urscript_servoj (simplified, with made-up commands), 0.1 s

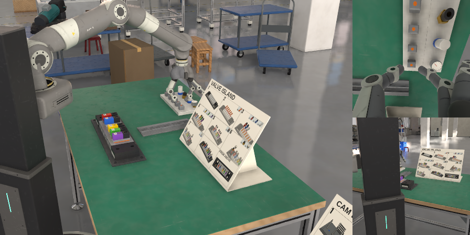R joints 20 69 -14 55 -3 68 -6, 707 -321 78, -1 1 -100, 69 -73 -1, 35, tips 0 -31 176, 30 122 159, 0 28 178, -30 125 157. Torso joints 865. Base. Camera -970 -951 809, 84 33 -42, 37 -93 0
servoj([0.3470, 1.2048, -0.2453, 0.9583, -0.0552, 1.1920, -0.0970])
rq_move(196)
set_thumb([0.000, -0.031, 0.176])
set_index([0.030, 0.122, 0.159])
set_middle([0.000, 0.028, 0.178])
set_ring([-0.030, 0.125, 0.157])
set_torso([0.865])
set_base([0.000, 0.000, 0.0000])

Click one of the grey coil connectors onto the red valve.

servoj([0.3475, 1.2018, -0.2430, 0.9698, -0.0486, 1.1743, -0.0940])
rq_move(195)
set_thumb([0.000, -0.031, 0.177])
set_index([0.030, 0.126, 0.156])
